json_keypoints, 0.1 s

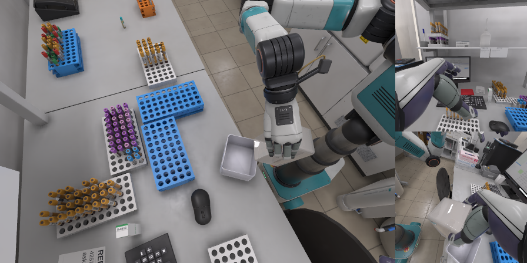R 395 -13 240, -31 3 -95, 33 94 -8, 72, tips 14 4 122, 21 92 122, 4 89 123, -13 88 119, -28 88 105. L 482 264 390, 57 -52 -63, -82 -40 -41, 93, tips 15 10 122, 21 -103 119, 4 -105 123, -13 -106 119, -28 -101 98. Camera 676 102 700, -14 -41 -90, -94 34 -1
{"right": {"points": [432.8, -16.5, 353.7, 379.8, -56.5, 243.7, 410.4, 29.7, 236.0], "thumb": [14.1, 3.8, 122.4], "index": [21.1, 92.4, 122.2], "middle": [3.8, 88.8, 122.9], "ring": [-12.6, 87.7, 119.4], "little": [-27.7, 88.4, 104.5]}, "left": {"points": [413.4, 326.5, 465.7, 435.8, 241.3, 366.5, 528.4, 286.5, 413.2], "thumb": [15.0, 9.7, 122.0], "index": [21.3, -103.4, 119.1], "middle": [4.0, -104.9, 122.9], "ring": [-12.6, -105.6, 119.4], "little": [-28.4, -101.5, 98.4]}}

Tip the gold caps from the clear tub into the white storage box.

{"right": {"points": [433.9, -15.8, 353.1, 382.2, -48.8, 243.0, 407.7, 23.4, 236.3], "thumb": [14.2, 35.8, 117.4], "index": [20.7, 80.4, 123.1], "middle": [4.0, 78.8, 122.0], "ring": [-12.5, 83.6, 119.4], "little": [-27.7, 88.4, 104.8]}, "left": {"points": [413.3, 326.7, 465.6, 435.9, 241.5, 366.5, 528.4, 286.7, 413.2]}}
